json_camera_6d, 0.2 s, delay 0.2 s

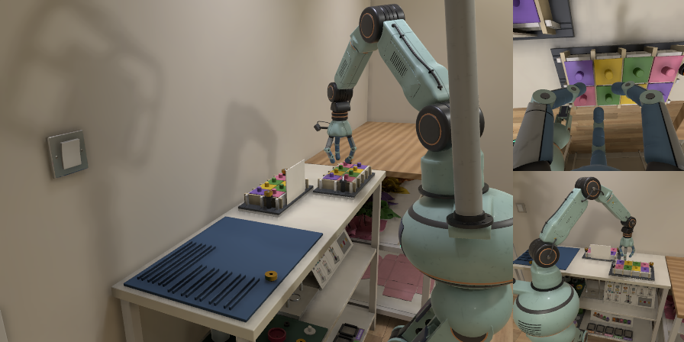R 315 -48 1623, 4 96 28, 88 -17 45, 44, tips 0 -30 147, 26 15 147, -26 15 146. Base. Camera 537, -4 -96 -28
{"arm": {"position": [0.315, -0.048, 1.623], "rotation": [-0.481, -0.226, 0.847, 0.876, -0.172, 0.451], "gripper": 0.044, "thumb": [0.000, -0.030, 0.147], "index": [0.026, 0.015, 0.147], "middle": [-0.026, 0.015, 0.146]}, "base": [0.000, 0.000, 0.000]}

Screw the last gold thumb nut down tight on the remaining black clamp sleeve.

{"arm": {"position": [0.276, -0.015, 1.537], "rotation": [-0.592, -0.199, 0.781, 0.805, -0.197, 0.560], "gripper": 0.044, "thumb": [0.000, -0.030, 0.147], "index": [0.026, 0.015, 0.147], "middle": [-0.026, 0.015, 0.146]}, "base": [0.000, 0.000, 0.000]}
